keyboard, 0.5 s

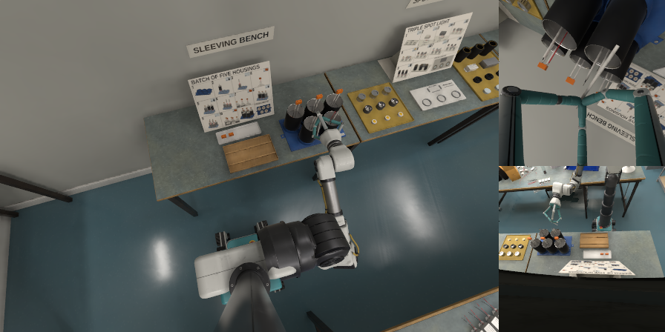R 318 909 607, -11 34 93, -99 0 -11, 0, tips 0 -7 166, 5 4 167, -5 4 168. Base. Camera 1158, 0 93 36, 100 0 0

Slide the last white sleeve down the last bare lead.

> d69 r73 w49 i16 e2 j1
